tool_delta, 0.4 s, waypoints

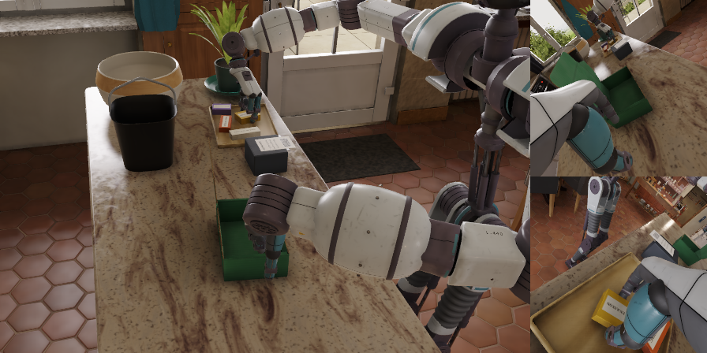R -32 908 1814, -8 100 2, 49 6 -87, 33, tips 21 21 153, 21 96 155, 9 54 93. L 26 764 861, 0 100 -1, 22 -1 -98, 38, tips 21 -18 153, 22 -98 155, 9 -55 93. Base. Camera 938, 2 55 84, 100 -3 0

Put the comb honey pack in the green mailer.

R500500500500500500483t500508499i501490499m500499495 L500500500500500500499t500500500i500500500m499500500 B500500500
